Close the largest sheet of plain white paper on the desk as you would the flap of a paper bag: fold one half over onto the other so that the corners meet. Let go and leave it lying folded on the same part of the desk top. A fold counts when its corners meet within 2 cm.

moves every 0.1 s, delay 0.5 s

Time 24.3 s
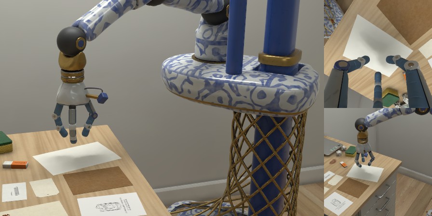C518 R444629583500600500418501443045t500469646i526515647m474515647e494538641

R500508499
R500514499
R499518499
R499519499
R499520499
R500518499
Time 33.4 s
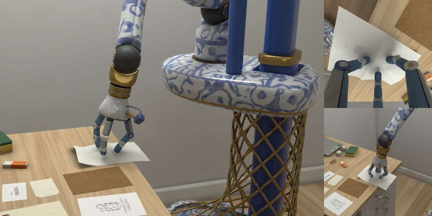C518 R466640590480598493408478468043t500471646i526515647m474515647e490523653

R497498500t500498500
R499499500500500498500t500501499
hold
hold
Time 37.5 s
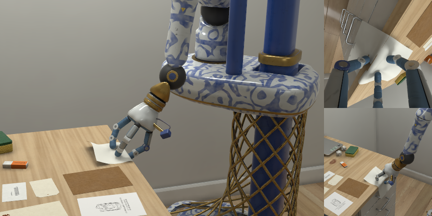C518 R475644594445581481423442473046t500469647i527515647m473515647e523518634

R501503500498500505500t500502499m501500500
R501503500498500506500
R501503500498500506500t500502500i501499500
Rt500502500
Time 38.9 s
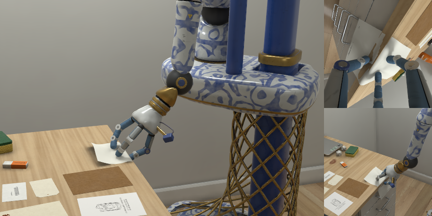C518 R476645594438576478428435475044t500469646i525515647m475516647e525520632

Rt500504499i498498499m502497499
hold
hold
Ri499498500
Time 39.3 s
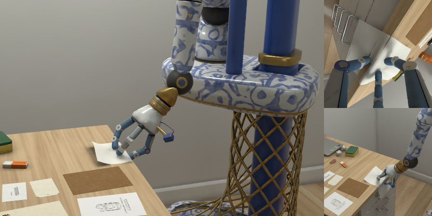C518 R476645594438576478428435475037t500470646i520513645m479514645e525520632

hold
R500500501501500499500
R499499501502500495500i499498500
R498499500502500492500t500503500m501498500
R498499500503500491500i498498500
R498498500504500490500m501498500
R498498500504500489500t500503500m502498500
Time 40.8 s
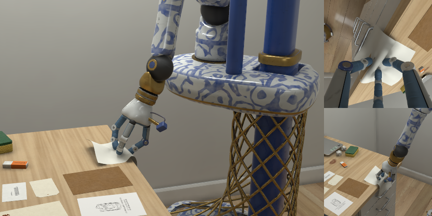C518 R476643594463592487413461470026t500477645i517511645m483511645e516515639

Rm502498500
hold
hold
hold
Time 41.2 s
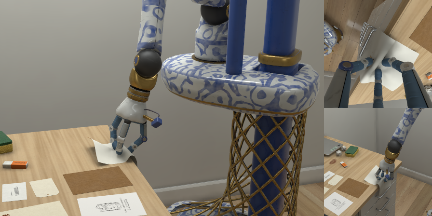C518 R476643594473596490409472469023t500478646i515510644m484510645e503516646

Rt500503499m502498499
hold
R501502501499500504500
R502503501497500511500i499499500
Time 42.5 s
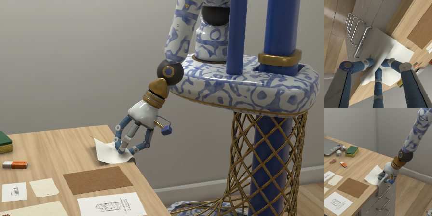C518 R477644594448584482421445473019t500480645i513510645m487509644e529516633

R497498499504500488500
R497498500505500486500t500502499
R498498500505500486500t500502499i499498500
R498498500504500485500
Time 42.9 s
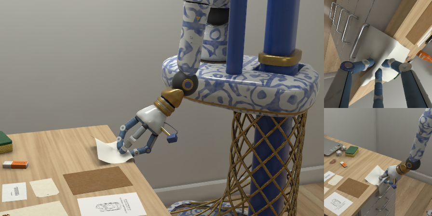C518 R478644595436574478430432476018t500481645i513510645m487509644e530521630

R497499499504500484500
R497500500505500484500t500501500
R497500501505500485500
R498500501504499489500
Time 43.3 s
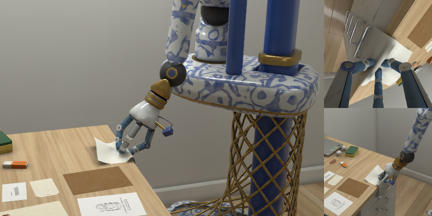C518 R477644595450585483420448472017t500481645i513509644m488508644e524516634

R500500501502499495500t500501500i499498500m501499500
hold
Rt500502500
R500501501i499499500
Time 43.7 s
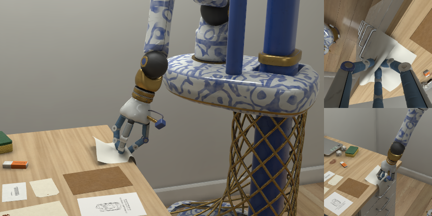C518 R477643594471595490410469469015t500482645i512508644m488507644e509515643

Rm501499500
Rt500502500i498498500
hold
Ri498498499
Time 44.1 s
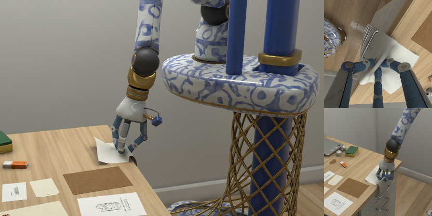C518 R477642594478597492408476468013t500483645i512507645m489507644e500517648

Rt500502499i498498499m502499500
Ri498498499
Rt500502499
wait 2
Ri499499500
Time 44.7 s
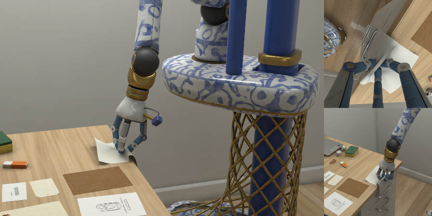C518 R477642594478597492408476468012t500484646i511507645m489506644e500517648

hold
Rt500504499i497498499m503498499
R501501500499500501500t500506498i494496497m506496497
R502501500499500503500t500507498
R502501500499500504500t500507497i494496497m505496497
R501500500499500505500
R501500501499500505500m504498498
R501500501499500504500
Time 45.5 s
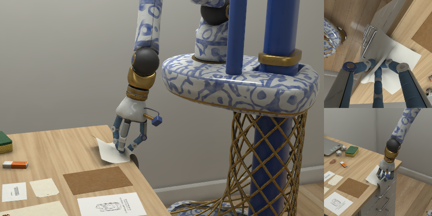C518 R477642594478597492408476468009t500484645i509506644m491506644e500517648

R501500500499500502500
Rt500506498
hold
hold
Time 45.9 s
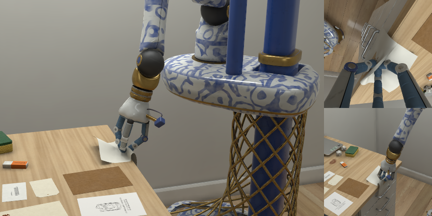C518 R478643594473596490410471468002t500487645i506504643m494503643e505515645

Ri495497498
R499499500m505497498
Rt500506497
R500500500
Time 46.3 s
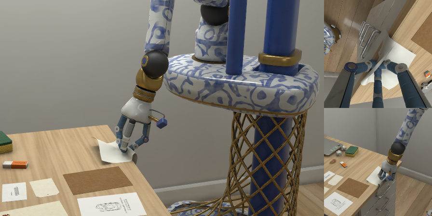C518 R478643595469595489411467469002t500488645i506504643m494503643e509514643

Rt500507497i494497497
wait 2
R502494501m506497497
R503486501
R503476501t500507497
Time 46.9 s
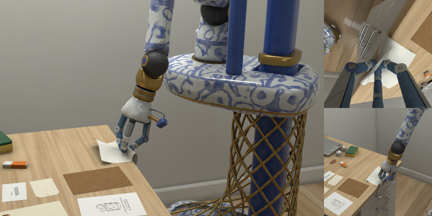C518 R478643595469595489411467469002t500487645i506503644m494503643e509514643

R501469501i494496497
R498465500500500502500
R493464499499500504500
R484469495498500506500t500507497i494496496m506496497
R474476492498501508500
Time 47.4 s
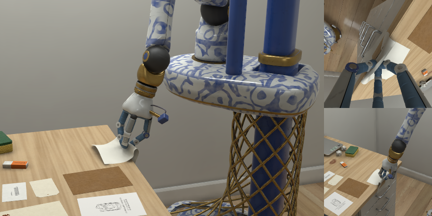C518 R479638595469595489411467469001t500488645i505503644m494503644e509512645

R465486489497501510500
R460493487496500512500
R457499487496499513500
R458503487496499514500i493496496
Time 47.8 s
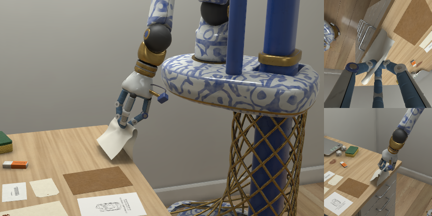C518 R476623594465593487412463469000t500488646i505503644m494504644e511503652

R464506489496500513500
R473506491496500511500e505517481
R485504494497500507500
hold
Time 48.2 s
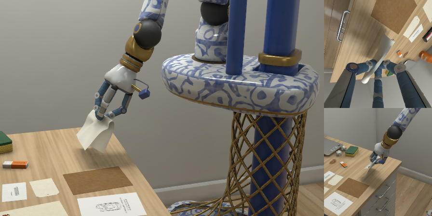C518 R460618589451586483419448472000t500489646i505503644m494504644e513503651

R500500500i494496496
hold
hold
hold
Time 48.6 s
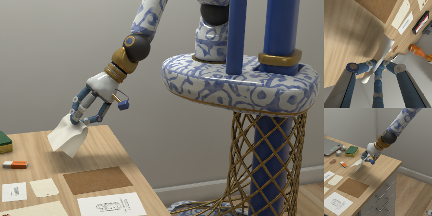C518 R445620584438575478429434475000t500489646i505503644m494504644e514511643

R503509502499503503500
R507519503499506506500
R512521504499507504500
R516519506499507501500
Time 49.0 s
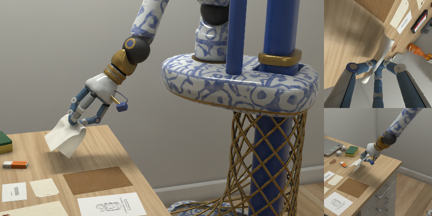C518 R445620583437574478430433476000t500489646i505503644m494504644e515512642

R518517506
R518517506
R516516505
R513516504
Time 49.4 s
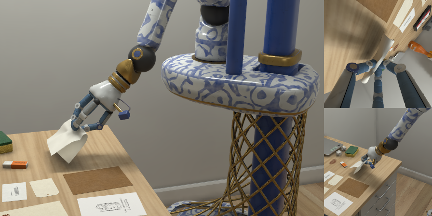C518 R447625584432571481432430480000t500489646i505503644m494504644e517515638

R511516503
R508513502
R505508502
hold
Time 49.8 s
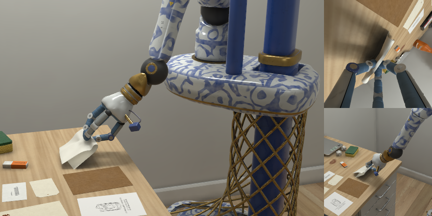C518 R454633587431571484431429484000t500489646i505503644m494504644e521519634

hold
hold
hold
R499499500501500495500t500506497i495497497m505497497
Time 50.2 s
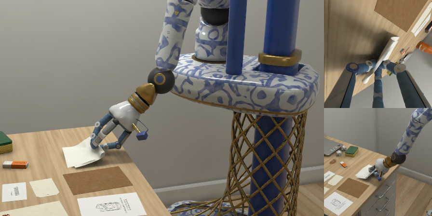C518 R459639589431571484431429484000t500489646i505503644m494504644e522522632

R499499500503501489500t500502499i500500499m500499500
R498499501503500486500t500496500i508504502m493504502
R498499500502500486500t500496501i507504502m493504502
R499499500503500486500t500491501i511506502m489506502
R499499501503500485500t500497501i505503501m495503501
R498499501503500484500t500493500i507504501m493504501
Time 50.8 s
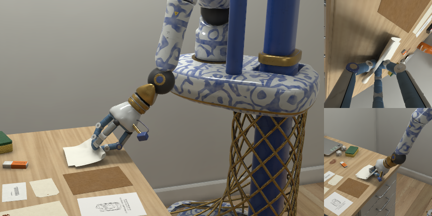C518 R459639589433573484429432484000t500489646i505503644m494504644e521522632

R498499501503500484500t500498500i502502500m498501500
R499499501503499485500t500494500i506503500m494503500
R499498501503499485500t500498500i502501500m498501500
R499499501503500486500t500494500i506503500m494503500
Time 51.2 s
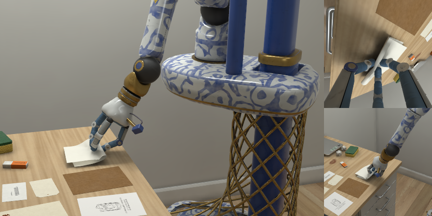C518 R459639589450586489416449481015t500484646i513507646m487508646e511519639

R499499500503500486500t500498500i502501500m498501500
R499499500503500485500t500493500i506504500m494504500
R499498501503500484500t500495500
R500499501501500489500
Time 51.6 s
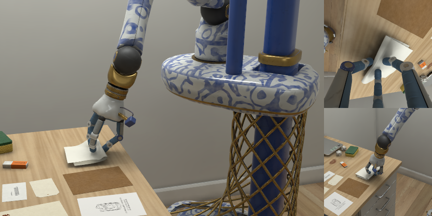C518 R459639589471595494407470479027t500478647i518511646m482511647e495522648

R500500500
hold
hold
hold
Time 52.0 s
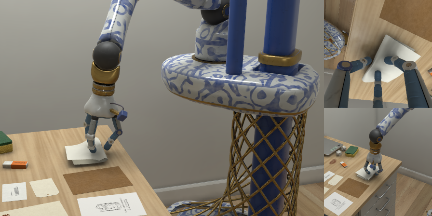C518 R459638589492600499403492478037t500473647i523513647m477513647e486530654

hold
hold
R498497500500499503500t500498500i502501500m498501500
R495494499499497506500t500497500
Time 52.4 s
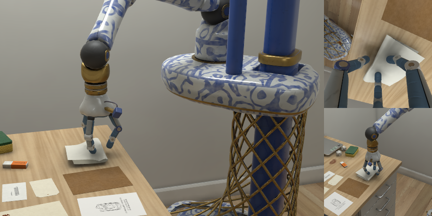C518 R459638589502600500403502478046t500469647i527516647m473516647e483534655

R495494499499496507500t500495500i504502500m496502500
R494495499499497506500t500498500i502501500m498501500
R493496499499498504500t500495500i505503500m495503500
R493498499t500498500i502501500m498501500
R492499498500500501500t500494500i505503500m495503500
R492500498500500501500t500498500i502501500m498501500
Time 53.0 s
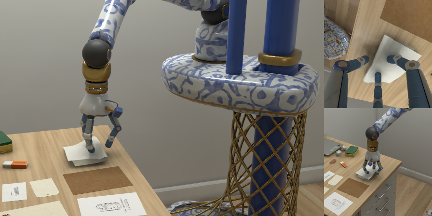C518 R458637589497600499403497476049t500468647i528516647m472516647e484532655

R493500498499500501500t500494500i505503500m495503500
R493499498499500502500t500498500i502501500m498501500
R492499498t500494500i506503500m494503500
R493499498t500498500i502501500m498501500
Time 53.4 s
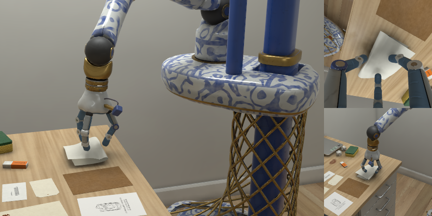C518 R455635588491600498404491473058t500463647i532518647m468518647e485530655

R493499498500500501500t500494500i506503500m494503500
R493499498t500498500i502501500m498501500
R493500498500500501500t500494500i506504500m494504500
R493500498499500501500t500498500i502501500m498501500
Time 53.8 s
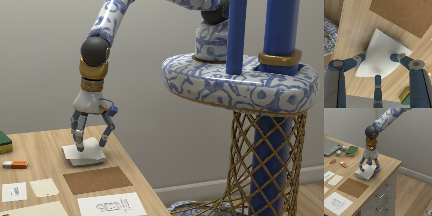C518 R452635587489599497404489473067t500458647i536521647m464521647e484531654

R492499498t500494500i506504500m494504500
R493499498500500501500t500498500i502501500m498501500
R495502498t500494500i506503500m494503500
R497504499500500499500t500497500i502501500m498501500
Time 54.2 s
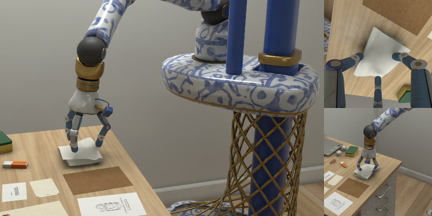C518 R448635586488599497405488473077t500453647i540523647m460523647e484533653

R497505500500500498500t500494500i505503500m495503500
R497505500501500498500
R499506500501500497500
R500508500501500496500
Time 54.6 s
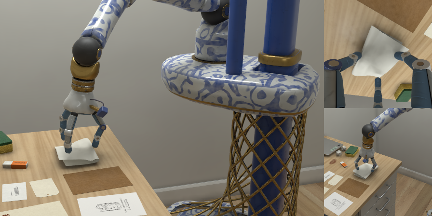C518 R445635585487599496405487473087t500448647i545526647m455526647e484535653

R499509500501500496500
R499507499501500496500
R500504500
hold
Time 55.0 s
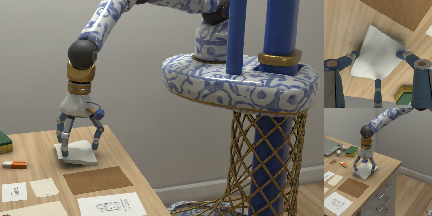C518 R444637584490599497404489473098t500443647i549528647m451528647e483539652

hold
hold
hold
R503493501499500502500t500502500i499499500m501499500
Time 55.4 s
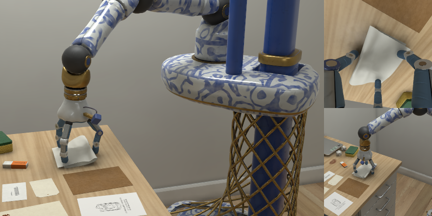C518 R444641584496600499404496473100t500442647i550529647m450529647e482546650

R506486501499500503500t500504500i498499500m502499500
R506484500i499499500m501499500
R505485497500499501500t500504500i496498500m504498500
R504486496500499500500i496498500
R504486496500499500500i496498500m504498500
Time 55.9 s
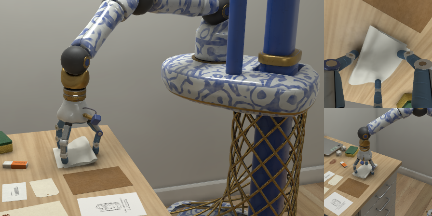C518 R444641584496600499404496473100t500442647i550529647m450529647e482546650

R501491494t500501500i496498500m504498500
R499497492500499501500t500502500i496498500m504498500
R497500491499499502500t500503500i496498500m504498500
R497499491499499503500t500504500i496498500m504498500
